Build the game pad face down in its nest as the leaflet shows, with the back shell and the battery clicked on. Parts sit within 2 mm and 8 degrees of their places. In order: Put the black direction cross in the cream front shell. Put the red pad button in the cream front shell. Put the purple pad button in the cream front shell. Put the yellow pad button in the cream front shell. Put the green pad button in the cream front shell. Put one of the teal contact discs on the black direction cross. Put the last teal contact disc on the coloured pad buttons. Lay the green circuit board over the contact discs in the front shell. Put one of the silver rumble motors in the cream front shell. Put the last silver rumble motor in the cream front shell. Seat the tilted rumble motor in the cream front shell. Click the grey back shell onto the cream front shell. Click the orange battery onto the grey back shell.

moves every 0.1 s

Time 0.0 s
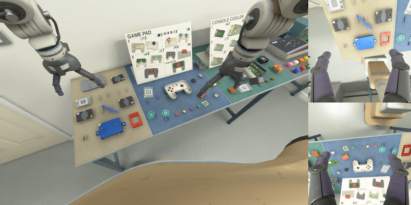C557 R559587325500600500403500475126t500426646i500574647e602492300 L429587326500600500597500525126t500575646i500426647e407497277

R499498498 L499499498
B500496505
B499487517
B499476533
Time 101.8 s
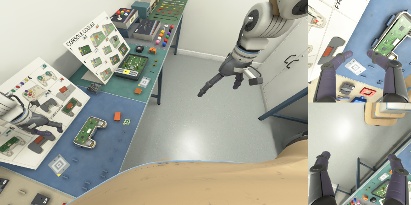C557 R559588325500600500403500475126t500426646i500574647e602492301 L386631297504600501596496528033t500525646i500476647e367531254

L498507447500478500500t500521500i500478500
L497509440500471501500
L496510438500464501500
L493509439499461500500
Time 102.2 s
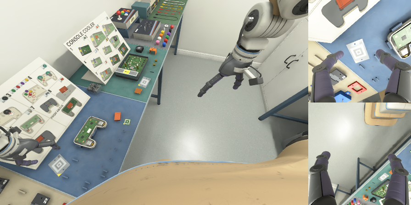C557 R559587325500600500403500475126t500426646i500574647e602492301 L385635273502600503576497565074t500546646i500455647e359535234

L484507442499459500500
L475505445499457500500
L466502451499456500500
L460501456499455500500
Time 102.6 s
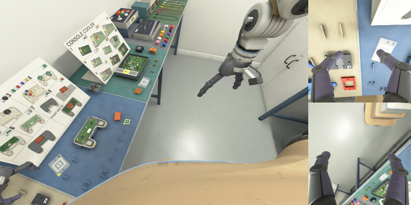C557 R559587325500600500403500475126t500426646i500574647e602492302 L374638250501600503521497598075t500546646i500454647e358537207

L457500461499456500500
L455499463499457500500
L453498462499456500500
L453498462499457501500e509502479
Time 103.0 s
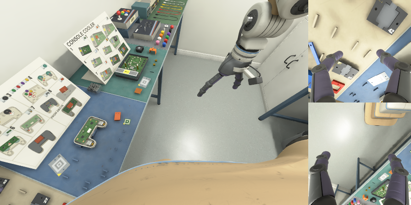C557 R559587325500600500403500475126t500426646i500574647e602492302 L354638233500600502456498590075t500546646i500454647e363536190

L453498462499459501500e506503486
L453499461499460500500e503503493
L452500460499463500500e500501501
L454501463499468500500e496502510
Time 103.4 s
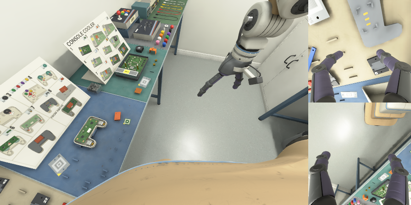C557 R559587325500600500403500475126t500426646i500574647e602492302 L333639217501600501413500549075t500546646i500454647e365537186

L461507469499476501500
L472511478499485501500
L485507488500493501500
L496501495
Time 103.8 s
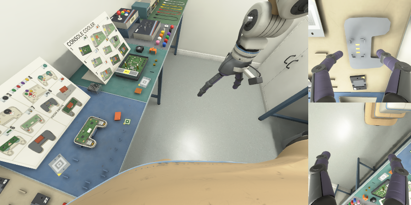C557 R559587325500600500403500475126t500426646i500574647e602492302 L321642207501600500403501525075t500546646i500454647e362538193

hold
L502498499499500501500
hold
hold
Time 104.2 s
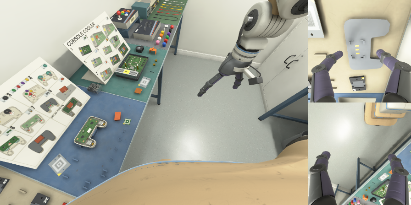C557 R559587325500600500403500475126t500426646i500574647e602492302 L320642207500600500403500525075t500546646i500454647e362538193

hold
hold
hold
L502498500
hold
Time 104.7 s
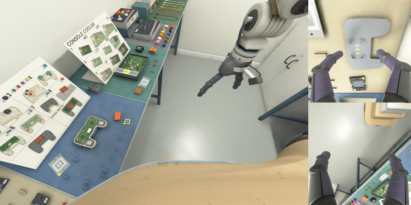C557 R559587325500600500403500475126t500426646i500574647e602492302 L321643207500600500403500525075t500546646i500454647e362538192

hold
hold
L502509501
L504518503
L503516502
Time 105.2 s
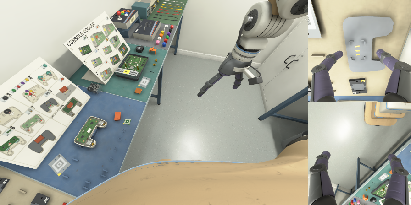C557 R559587325500600500403500475126t500426646i500574647e602492302 L321647208500600500403500525075t500546646i500454647e361539196

L502510500
L502504499
hold
hold
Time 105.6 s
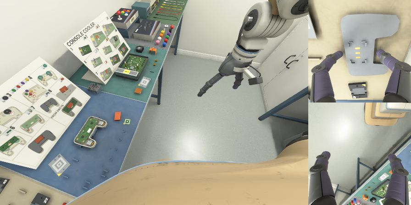C557 R559587325500600500403500475126t500426646i500574647e602492302 L321650208500600500403500525075t500546646i500454647e360539198

hold
Lt500495500i500505500
hold
Lt500495500
